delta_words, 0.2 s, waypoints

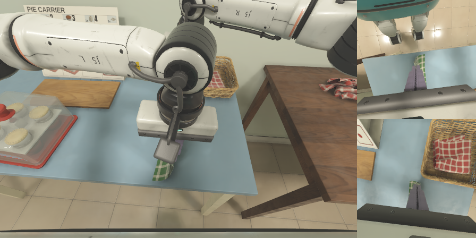R -2 350 446, -16 97 18, 99 17 -1, 2. L -17 351 159, -10 99 0, -99 -10 4, 2. Base. Head 0 52. Camera 1297, 0 79 62, 100 0 0

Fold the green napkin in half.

R right 16 down 14 near 1 tipaway 0 close 1 L right 15 down 14 near 1 tipleft 1 close 2 B500500500 E499500
